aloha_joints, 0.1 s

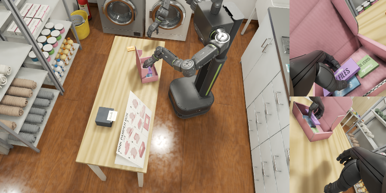R joints 106 76 -126 136 46 -48 57, 418 -233 133, 0 0 -100, 94 34 0, 66, tips 13 0 104, 18 78 105, 4 78 105, -10 79 102, -23 80 90. L joints 78 27 -102 100 38 -69 87, 545 47 68, 0 0 -100, -100 2 0, 30, tips 13 -17 105, 18 -60 105, 4 -60 104, -10 -60 102, -24 -58 92. Torso joints 782. Base. Camera 879 1112 1448, -14 -50 -86, -96 27 1
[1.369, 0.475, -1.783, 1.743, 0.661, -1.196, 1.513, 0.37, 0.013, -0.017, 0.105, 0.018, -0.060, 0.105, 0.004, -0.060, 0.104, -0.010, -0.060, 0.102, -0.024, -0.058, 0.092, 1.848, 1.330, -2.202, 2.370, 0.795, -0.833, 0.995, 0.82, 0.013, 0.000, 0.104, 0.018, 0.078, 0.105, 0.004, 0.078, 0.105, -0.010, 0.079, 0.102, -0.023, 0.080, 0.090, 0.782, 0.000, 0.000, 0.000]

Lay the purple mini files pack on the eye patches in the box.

[1.310, 0.454, -1.799, 1.677, 0.603, -1.147, 1.524, 0.19, 0.013, -0.031, 0.103, 0.018, -0.053, 0.104, 0.004, -0.055, 0.103, -0.010, -0.058, 0.102, -0.023, -0.058, 0.092, 1.848, 1.331, -2.202, 2.370, 0.794, -0.833, 0.995, 0.82, 0.013, 0.000, 0.104, 0.018, 0.078, 0.105, 0.004, 0.078, 0.105, -0.010, 0.078, 0.102, -0.023, 0.080, 0.090, 0.782, 0.000, 0.000, 0.000]
